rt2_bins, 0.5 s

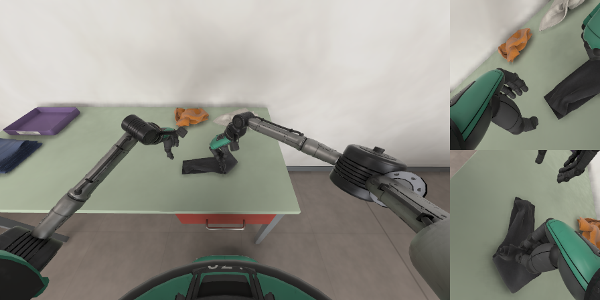R 509 15 871, -3 -13 -99, 19 97 -13, 0, tips 18 37 125, 21 54 127, 2 50 126, -13 47 121, -28 49 110. L 500 206 938, -1 0 -100, -100 0 1, 52, tips 15 -13 124, 21 -80 125, 4 -81 125, -13 -81 121, -28 -83 110. Base. Head 0 46. Camera 100 0 1388, 66 0 -75, 0 -100 0

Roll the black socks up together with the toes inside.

0 130 140 116 128 129 156 255 128 128 128 128 128 128 128 128 128 128 128 128 128 128 128 128 128 128 128 128 128 116 128 128 128 128 128 128 128 128 128 128 128 128 128 128 128 128 128 128 128 128
